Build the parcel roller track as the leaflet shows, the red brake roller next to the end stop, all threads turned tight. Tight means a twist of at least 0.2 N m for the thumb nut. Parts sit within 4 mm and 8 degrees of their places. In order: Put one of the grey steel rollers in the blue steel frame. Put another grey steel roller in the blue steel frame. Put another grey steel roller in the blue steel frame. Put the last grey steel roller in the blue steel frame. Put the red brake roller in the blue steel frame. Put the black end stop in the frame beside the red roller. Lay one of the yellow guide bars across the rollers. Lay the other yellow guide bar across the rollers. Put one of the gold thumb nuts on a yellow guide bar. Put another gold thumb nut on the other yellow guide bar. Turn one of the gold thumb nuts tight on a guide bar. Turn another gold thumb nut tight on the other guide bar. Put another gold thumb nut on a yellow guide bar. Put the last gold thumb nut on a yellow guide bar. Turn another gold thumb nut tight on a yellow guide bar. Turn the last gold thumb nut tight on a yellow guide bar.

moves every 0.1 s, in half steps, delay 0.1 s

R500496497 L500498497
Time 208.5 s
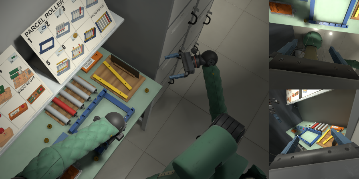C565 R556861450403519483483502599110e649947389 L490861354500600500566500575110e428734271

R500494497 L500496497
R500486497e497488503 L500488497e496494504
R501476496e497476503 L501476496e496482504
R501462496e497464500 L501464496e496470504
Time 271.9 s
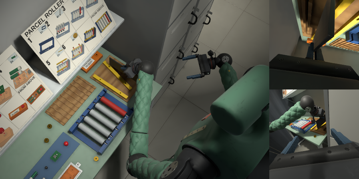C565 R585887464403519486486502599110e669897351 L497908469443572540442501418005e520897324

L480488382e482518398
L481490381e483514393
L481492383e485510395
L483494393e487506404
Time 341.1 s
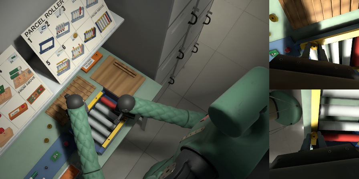C565 R504919400500600501407500537023e622905388 L441918399500600500592500539023e482887282

R500498497499442501500e500494578 L501498501499442501500
R501496501499406501500 L504496501500406500500
R504496504500388500500 L504496501501388501500
R504496501500382500500 L504496501500382503500
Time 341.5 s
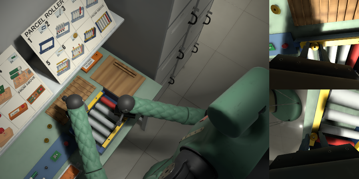C565 R503919400500600500400500496031e624903406 L440918399500600500568500573031e493893288

R504496498499382499500e484462640 L503496500499382501500
R501496499499382499500 L503496497499382501500
R500498500499384499500 L501496499500386503500
R501498499499382499500 L504498498500384503500
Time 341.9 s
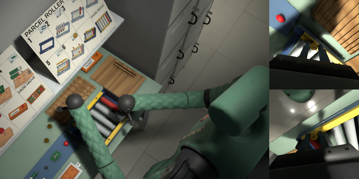C565 R504919400500600501435501424031e621894433 L440918399499600499491501600031e512900301

R503496500499384499500 L503498500500386503500
R503496500499386499500 L503498500500388503500e580502591
R503496500499406499500 L503496500499406501500
R501498499499432499483 L501496499499432501483
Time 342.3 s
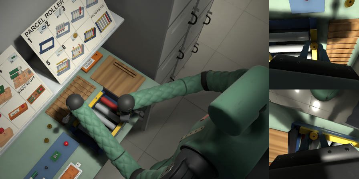C565 R504919400501600501500501400031e617886448 L441918399499600499429500571031e527901314

R500498497500472500500 L500496497501472501500
R498496496499512501500 L500498497501514501500
R500496494499560501500 L500496497500560500500e445500453
R500496497500596500500 L500496497500594500500
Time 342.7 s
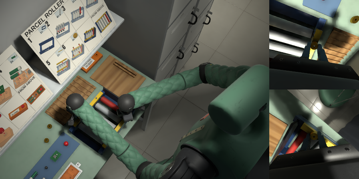C565 R504919400500600500520500402023e617885451 L441918399499600499417500555023e529901317

R500496497500614500500 L498496496499614501500
R500496497500618503500 L498496496499618501500
R500496497500618503500 L500496497499618501500e393478422
R500496497500618503500 L499496499497618500500
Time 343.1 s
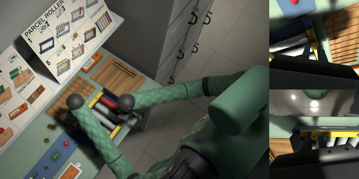C565 R504919400500600500446500416023e622895430 L441918399499600500479500598023e511899300

R500496497499618501500e507542379 L499496499497618500500
R500496497499618501500 L499496499499618501500
R500496497499618501500 L500496500499620501500
R500496497500614503500 L500496500499616501500
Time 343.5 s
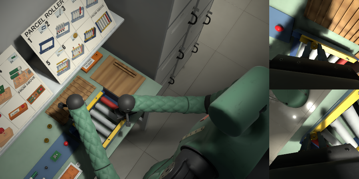C565 R504919400500600501401501483023e623903404 L441918399499600500557500582023e491892286

R500496497499594504500e489514387 L500496500499594501500
R500496497499568504510 L500496500499568501510
R500498497497528503508 L501498501499530501508
R500498497499488501500 L501498501499490501500
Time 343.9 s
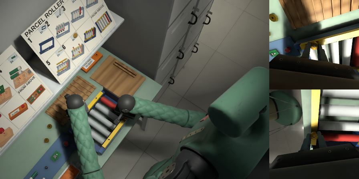C565 R504919400500600501407500537023e623905389 L441918399500600500592500539023e481886281

R501498499499442501500 L501498501500442500500
R503498500499406501500e500486619 L501496501501406501500
R504498501500390500500 L504498501500388503500
R503496503500384500500 L504498501499384501500
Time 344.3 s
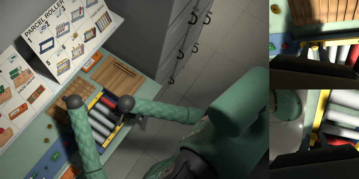C565 R503919400500600501400500505031e624904400 L440918399499600500575500566031e488890285

R503496500499384499500e484460634 L503496500500384500500
R503496500499384499500 L503496497501384501500
R503498500499384499500 L501496499500384503500
R501498499499384499500 L504498498499384501500
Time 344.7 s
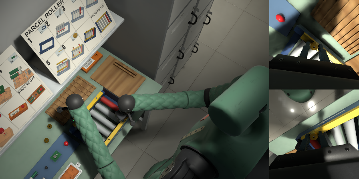C565 R504919400500600501435500424031e622894433 L441918399499600500492500600031e512899301

R501498499499384499500 L503496500499384501500
R501496501499388499500 L503498500500390503500
R503496500499408499500 L503498500500410503500e560498573
R501496499500432500500 L501496499499432501500
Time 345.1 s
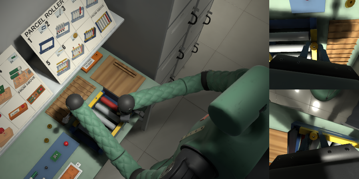C565 R504919400500600500501500400031e618886448 L441918399500600499429500570031e527901314

R501498496500464500500 L500496497499462501500
R500496497500486500500 L500496497
hold
hold
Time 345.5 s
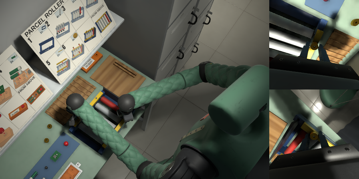C565 R504919400500600500533500406031e615881456 L441919399499600498410500544031e533901321

R500498497500512500483 L501498499500512500483
R500498497500528500500 L500498500500528500500
R500498497500562500500 L499498499500562500500
R500498497500594500500 L500496497500594500500e419500429
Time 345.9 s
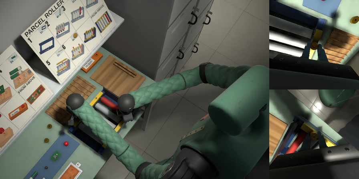C565 R504919400500600500525500403024e616883454 L441918399499600498414500551023e532901319

R500498497500614500500 L500496497500614500500
R500498497500616503500e522550401 L500496497499616499500
R500498497500616503500 L500496497499616499500
R500498497499616501500 L501496499499616499500
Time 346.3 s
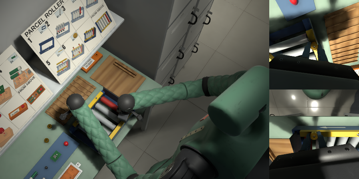C565 R504919400500600500454500411023e621893437 L441918399499600499470500595023e515900303

R500498497499618501500 L500496500497618500500
R500498497500620503500e505538369 L500496500499620501500
R498498496500616503500 L500496500500616500500
R500498497499614504500 L500496500500616500500
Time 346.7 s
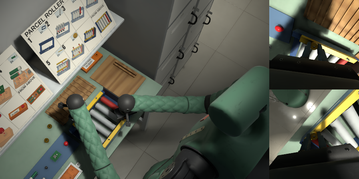C565 R504919400500600501402500483023e624903405 L441918399499600500557500582023e492892286

R500498497497596503500e490516383 L501496499497598500500
R500498497499574501507 L501496499497572500505
R500498497499532501500 L501496499499530501500
R501498499500490503500 L503496500500490500500
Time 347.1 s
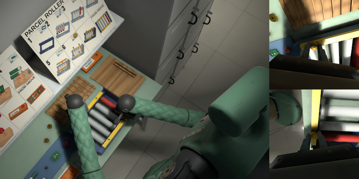C565 R504919400500600500408500540031e623905388 L441919399499600500593500537028e481886281

R503496503501442501500 L504496501500444500500
R503496503500406500500e496486621 L504496501499408501500
R503498503499388499500 L504498501500388503500
R504498501499386499500 L503498500500386503500
